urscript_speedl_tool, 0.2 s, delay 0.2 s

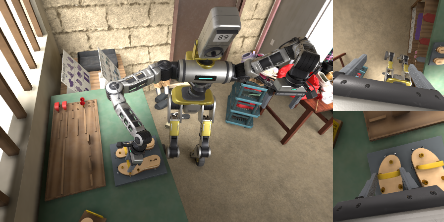R -130 931 505, -35 93 -11, -29 0 96, 58. L 497 557 591, 0 100 0, -100 0 -4, 110. Base. Camera 1787, 5 72 69, 100 -6 0

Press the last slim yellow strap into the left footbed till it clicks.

speedl(in_tool([-0.005, 0.000, 0.010, 0.00, 0.00, 0.00]), a=5) # right
rq_move(144) # right
speedl(in_tool([0.000, 0.000, 0.000, 0.00, 0.00, 0.00]), a=5) # left
rq_move(0) # left
set_base([0.000, 0.000, 0.00])
